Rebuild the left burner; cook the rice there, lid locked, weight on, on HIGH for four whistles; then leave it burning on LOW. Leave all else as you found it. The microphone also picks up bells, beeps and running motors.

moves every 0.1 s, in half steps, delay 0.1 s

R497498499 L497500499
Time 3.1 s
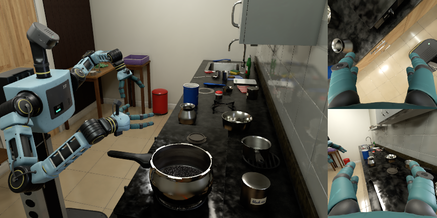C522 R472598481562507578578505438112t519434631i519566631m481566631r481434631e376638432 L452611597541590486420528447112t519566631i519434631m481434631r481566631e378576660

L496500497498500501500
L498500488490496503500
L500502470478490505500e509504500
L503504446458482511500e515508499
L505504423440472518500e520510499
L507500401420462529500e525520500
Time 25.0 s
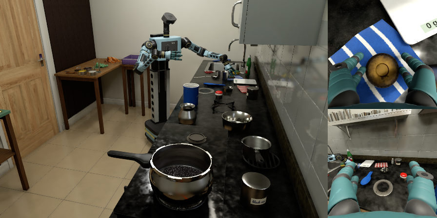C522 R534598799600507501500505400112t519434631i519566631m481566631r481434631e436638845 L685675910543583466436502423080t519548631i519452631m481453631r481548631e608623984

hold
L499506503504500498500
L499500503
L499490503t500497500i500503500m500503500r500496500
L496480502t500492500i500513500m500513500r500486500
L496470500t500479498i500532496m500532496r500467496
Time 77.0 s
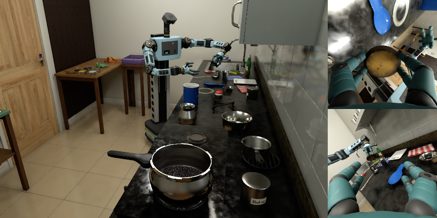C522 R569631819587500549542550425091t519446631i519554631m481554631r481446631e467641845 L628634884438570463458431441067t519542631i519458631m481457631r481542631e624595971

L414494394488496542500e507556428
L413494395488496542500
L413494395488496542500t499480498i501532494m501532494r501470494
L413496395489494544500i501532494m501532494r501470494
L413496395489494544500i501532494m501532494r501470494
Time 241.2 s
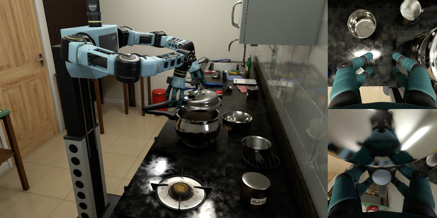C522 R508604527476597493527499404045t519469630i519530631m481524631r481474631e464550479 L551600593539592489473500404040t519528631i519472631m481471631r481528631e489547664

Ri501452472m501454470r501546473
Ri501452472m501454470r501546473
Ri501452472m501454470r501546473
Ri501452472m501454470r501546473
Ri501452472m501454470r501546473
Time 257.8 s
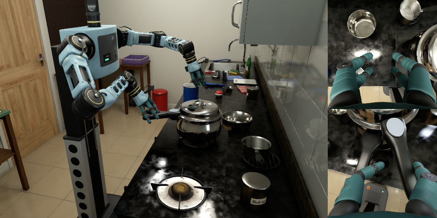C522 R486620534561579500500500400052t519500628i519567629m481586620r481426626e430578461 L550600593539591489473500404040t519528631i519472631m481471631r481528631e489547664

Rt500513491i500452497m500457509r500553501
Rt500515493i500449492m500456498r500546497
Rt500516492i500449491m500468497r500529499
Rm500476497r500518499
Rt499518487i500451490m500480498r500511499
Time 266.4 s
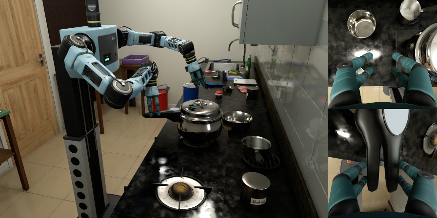C522 R486620534512593466504465406068t519458631i519543631m481540631r481459631e453576481 L551600593539592489473500404040t519528631i519472631m481471631r481528631e489547664

Rt500537489i500446479m500448478r500553478
Ri500454480m500458480
Rt500529488i500460476m500466479r500540477
Rt500528488m500468480r500536479
hold
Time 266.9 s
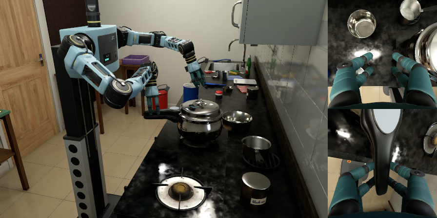C522 R486620534512593466504466406024t519479627i519519628m481513626r481483627e453576481 L550600593539591489473500404040t519528631i519472631m481471631r481528631e489547664

R499500498i500460475m500467478
hold
hold
hold
Rt500522491i500466481m500472484r500528485
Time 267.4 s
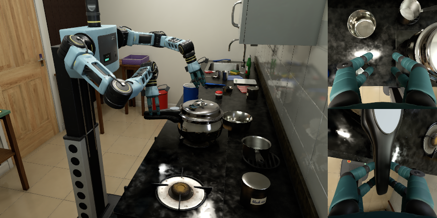C522 R486620534512593466504466406023t519480628i519520629m481514627r481484628e453576481 L551600593539592489473500404040t519528631i519472631m481471631r481528631e489547664

Rt500518494i500471486m500477489r500523490
hold
Rt500522491i500467482m500473485r500527486
Rt500525489i500463478m500469481r500531482
Rt500527486i500459474m500466476r500535478
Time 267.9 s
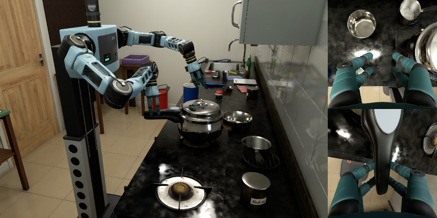C522 R487620534512593466504466406024t519480629i519520629m481514628r481484628e453576481 L551600593539592489473500404040t519528631i519472631m481471631r481528631e489547664

hold
Rm500466477
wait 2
R495500498
R490500498
R486500496e502494495
R482500496
R479498495
R478498496
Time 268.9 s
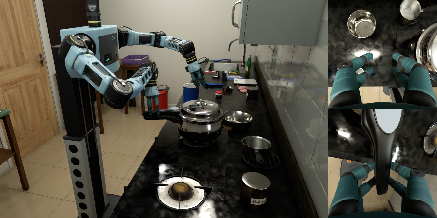C522 R486620533512593466504466406023t519481628i519520629m481514628r481484628e453575480 L551600593539592489473500404040t519528631i519472631m481471631r481528631e489547664

R477498494e499494494
R479498495e501492493
R481498494e502492495
R485496497
hold
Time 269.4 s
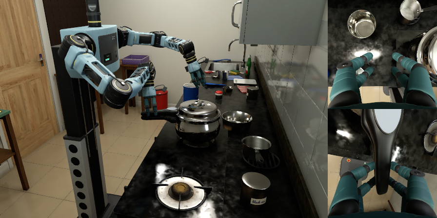C522 R483620533512593467504466406023t519481628i519520629m481514628r481484628e453574479 L551600593539592489473500404040t519528631i519472631m481471631r481528631e489547664

hold
R492498497
hold
Rr500534479
hold
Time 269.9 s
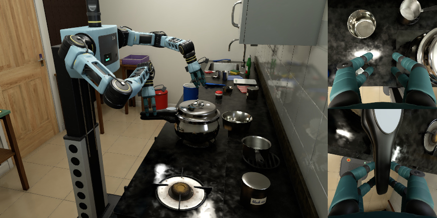C522 R482620533512593467504466406023t519481628i519520629m481514628r481484628e452574478 L551600593539592489473500404040t519528631i519472631m481471631r481528631e489547664

R495498498500500500500
hold
hold
hold
Rt499517493i500473487m500477488r500522489
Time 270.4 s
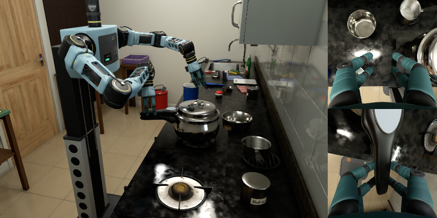C522 R482620533512594467504466406023t519481628i519520629m481514628r481484628e452574478 L551600593539592489473500404040t519528631i519472631m481471631r481528631e489547664

Rt500503499i500495499m500496499r500504499
R494498497499502498500t500498500i500502500m500502500r500498500
Rt500497500i500503500m500503500r500496500
Rt500492501i500508500m500511501r500490501
Rt500482502i500517501m500522502r500479502
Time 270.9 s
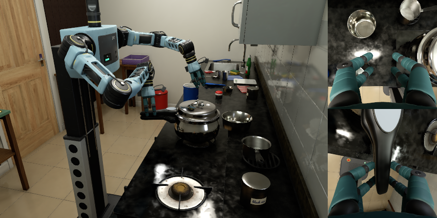C522 R482620533512593467504466406028t519478629i519522630m481516628r481482629e452574478 L551600593539592489473500404040t519528631i519472631m481471631r481528631e489547664

Rt500485502i500514501m500519502r500482502
Rt500491501i500509501m500513501
hold
hold
Ri500501500m500502500
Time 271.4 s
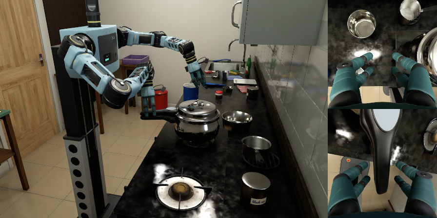C522 R482620533512593466503466406060t519462631i519537631m481536631r481463631e452574478 L551600593539592489473500404040t519528631i519472631m481471631r481528631e489547664

R497498499
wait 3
R500500500
hold
hold
R497496499 L496498502
R499492498 L494500506
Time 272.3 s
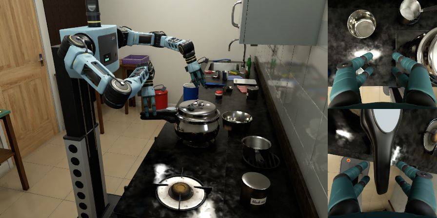C522 R482620533512593466503466406061t519461631i519538631m481538631r481462631e452574479 L551600593539592489473500404040t519528631i519472631m481471631r481528631e489547664

R499482498e512482498 L492502520500498500500t500499500i500502500m500502500r500497500
R502468499e520466496 L485508544500494500500t500490498i500516496m500516496r500484496
R506450499504500500500e526450489 L477514571500490500500t500498500i500503500m500503500r500496499
R515434499511500499500e525434480 L470518597499488498500t500488497i500518495m500518495r500482494
R522424495519502497500e517422464 L465522614501486497500t500502502i500495502m500495502r500506502
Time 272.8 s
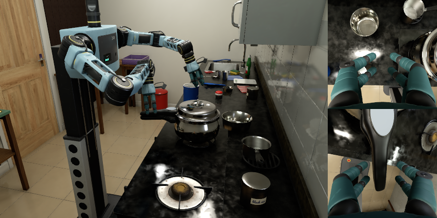C522 R483615533512594467503466406061t519461631i519538631m481538631r481462631e455570478 L549601599539591490476500403026t519523630i519480629m481480629r481519629e486547669

R528426481526506493500e497428447 L465522622501486497500
R529440456528510490500 L463524623502484499500t500506502
R522466423527516488500 L463522623500484500500i500495501r500505501
R514490393522520486500 L463522619500484500500
R506508375518522483500 L464522616502486499500
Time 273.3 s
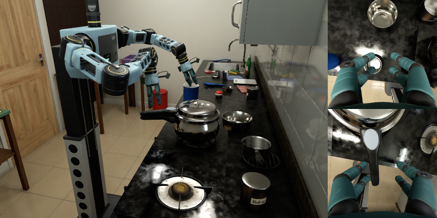C522 R489602528516597482498482402061t519461631i519538631m481538631r481462631e452558466 L542606624541591494486500401032t519525631i519476631m481476631r481524631e469543684

R501518366516524483500 L467520605502488499500
R499522365513524482500 L474516584502490499500
R493526366511526483500 L482510557
R484530371508526485500 L491504530500496500500
R470538375504526486500
